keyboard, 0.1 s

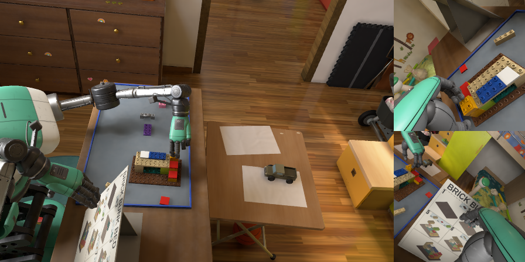R -240 789 504, 0 100 0, 100 0 3, 96, tips 15 -12 123, 21 106 124, 4 106 125, -13 107 122, -28 104 102. L 31 945 833, 10 99 3, 3 -3 100, 39, tips 15 -19 124, 24 -74 125, 6 -74 126, -10 -41 59, -22 -41 53. Base. Camera 1821, 8 71 70, 99 -11 0

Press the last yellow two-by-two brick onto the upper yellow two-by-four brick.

L> f2 w3 i1 l1
